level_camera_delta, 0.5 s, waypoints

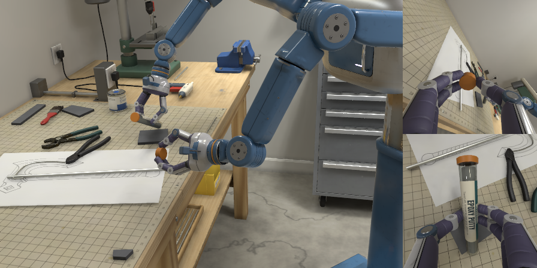R -212 601 1463, -30 86 -42, -90 -10 43, 21, tips 0 -18 145, 12 20 146, -12 20 146. L -124 526 1059, -84 20 50, 10 -85 52, 20, tips 0 17 145, 12 -19 146, -12 -21 147. Camera 680, -2 41 91, 100 6 0

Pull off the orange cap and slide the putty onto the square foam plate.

R500499501498500500485t500526487i500480492m500480492 L500500499500500500485t500471484i500524489m500525490
